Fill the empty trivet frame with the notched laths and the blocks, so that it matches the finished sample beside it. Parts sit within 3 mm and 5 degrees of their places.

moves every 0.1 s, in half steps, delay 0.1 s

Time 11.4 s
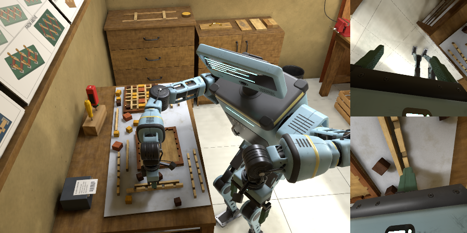C539 R471756446500600499510499401000e478693523 L552705384500600501443500582110e629649394

R500500500
hold
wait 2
R500500500500500500513
hold
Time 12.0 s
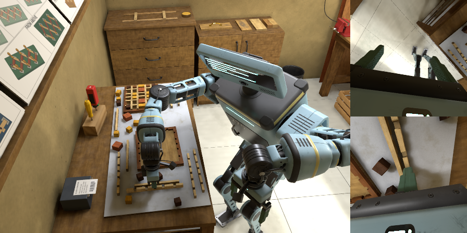C539 R471756447500600499510499401000e478693523 L552704384500600501443500582110e629649394

hold
hold
hold
R502502500
R504492501
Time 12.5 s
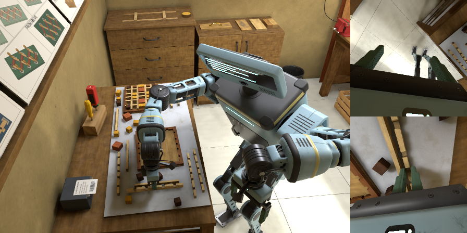C539 R471755447500600499510499401013e478693523 L552704384500600501443500582110e629649394

R502466500502500500500
R500452500
R500482498
R500514500
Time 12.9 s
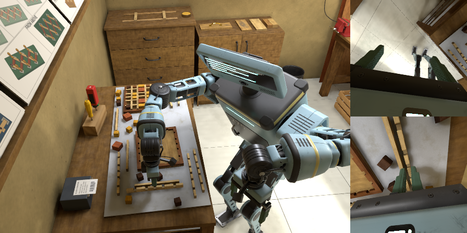C539 R471749447499600500510500401013e478690523 L552704384500600501443500582110e629649394

R500518500
hold
hold
R500508500
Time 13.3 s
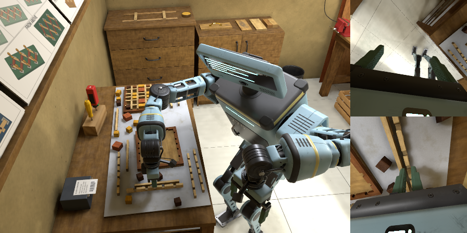C539 R471752446499600500510500401013e478691522 L552704384500600501443500582110e629649394

R500518502500498498500
R500530502
R500534500
R500528500
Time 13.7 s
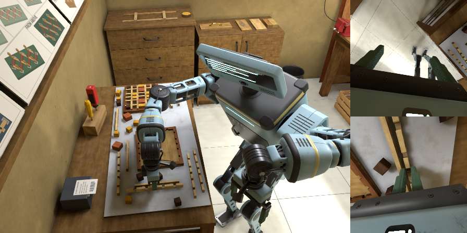C539 R471756447500600500511500401013e478693522 L552704384500600501443500582110e629649394

R500526500500500500487
hold
hold
R499526506
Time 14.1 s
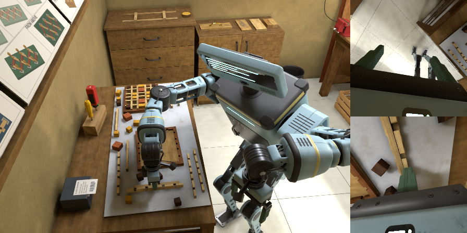C539 R472756446500600499511500401000e478694522 L553704384500600501443500582110e629649394

hold
hold
R498502500500500500500
hold
hold
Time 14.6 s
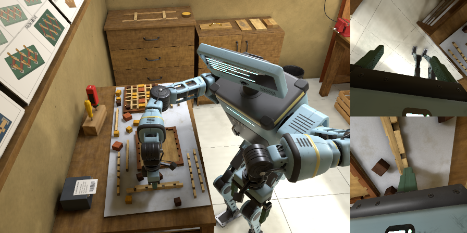C539 R471756446500600499511499401000e478694522 L553705384500600501443500582110e629649394

hold
R500500500
hold
hold
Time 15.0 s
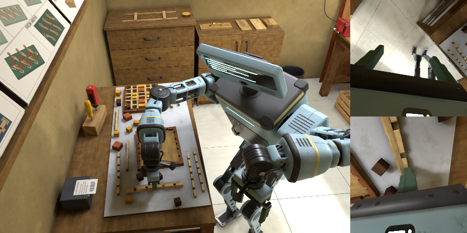C539 R471756446500600499511499401000e478694522 L552704384500600501443500582110e629649394

hold
R500500500500500500513
hold
hold
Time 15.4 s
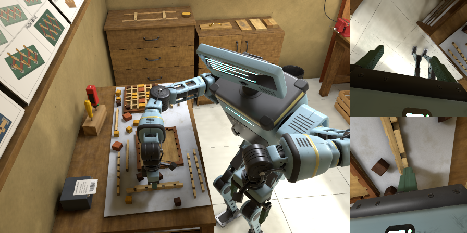C539 R471756446500600499511499401005e478694522 L552704384500600501443500582110e629649394

hold
hold
hold
R501500504500500500503
R489482504
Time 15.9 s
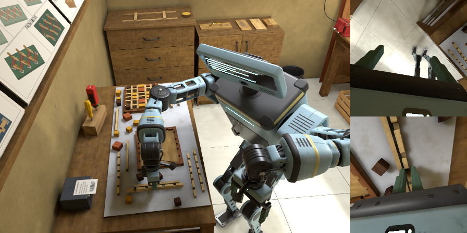C539 R471755446500600499511499401013e478694522 L552704384500600501443500582110e629649394

R468456499502502500506
R442452495
R420472492
R414492493
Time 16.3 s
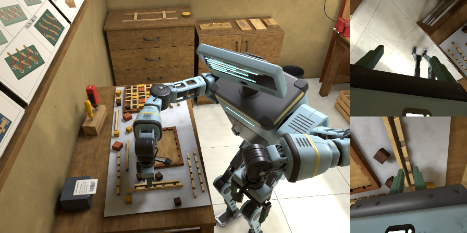C539 R465749446500600500510500401022e479691521 L552704384500600501443500582110e629649394

R424506495
R434510494
R452516495
R470520498
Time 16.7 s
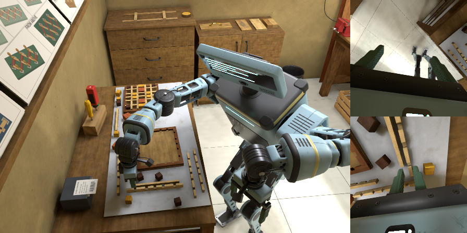C539 R448748445501600500510500401022e485694512 L552704384500600501443500582110e629649394

R486516500
hold
R498500500
hold
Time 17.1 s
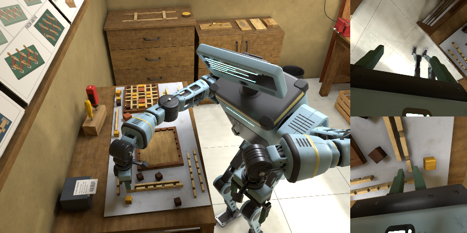C539 R444751445500600500510500401022e488696507 L552704384500600501443500582110e629649394

hold
R501510496
R501520494498500500500
R501532496
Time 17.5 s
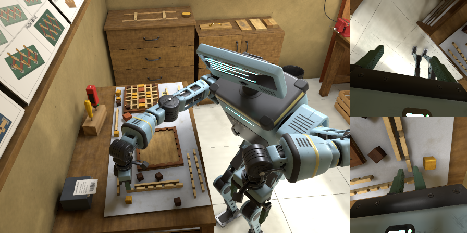C539 R444752444500600500510500400022e489697507 L552704384500600501443500582110e629649394

R500536500
R500528500
R500514498
hold
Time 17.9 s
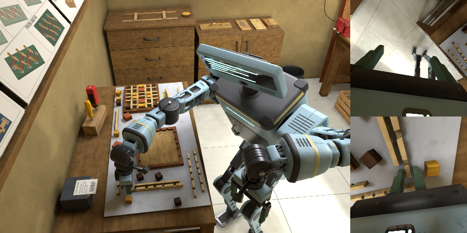C539 R444759444500600500510500401022e489700506 L552705384500600501443500582110e629649394

R500502500
R498500502500500500478
hold
R500500500
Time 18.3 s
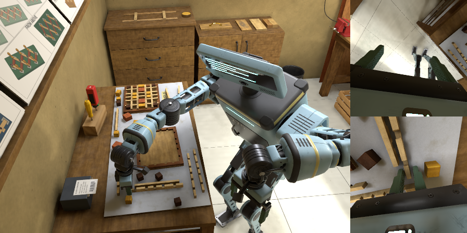C539 R444759444500600500510499401018e489701506 L552704384500600501443500582110e629649394

hold
hold
hold
R501500496500504500500
R501498492500506500500
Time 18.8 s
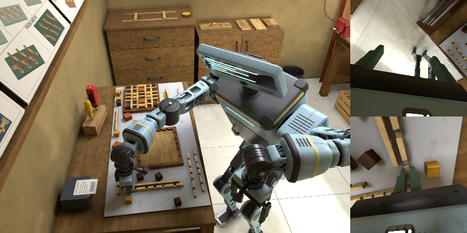C539 R444759444500600500510500401009e489701506 L552704384500600501443500582110e629649394

R503500490500506500500e536506465
R503500492500506500500e539506465
Re528504478
R500498500
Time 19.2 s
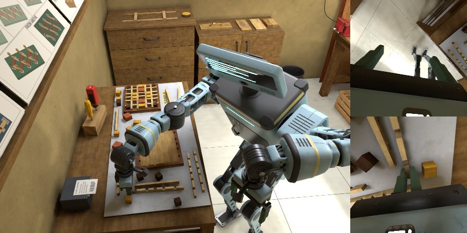C539 R444759442500600499506499400009e496702500 L552705384500600501443500582110e629649394

hold
hold
hold
hold
R500500500500502500510e509500493
